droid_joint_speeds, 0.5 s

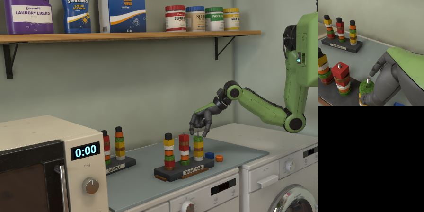R joints -4 10 130 -82 55, 469 -194 153, 30 34 -89, 76 -65 0, 29, tips 15 16 124, 15 75 126, 7 44 65, -10 42 58. Torso joints 824. Base. Camera 587 1205 508, 3 -99 -17, -100 -2 -5

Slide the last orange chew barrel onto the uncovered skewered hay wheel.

[-0.24, 0.15, 0.26, -0.08, -0.28, 0.69, 0.000, 0.002, 0.000, 0.000, 0.000, 0.000, -0.002, -0.001, 0.011, 0.000, -0.002, 0.011, 0.000, 0.000, 0.000, 0.000]
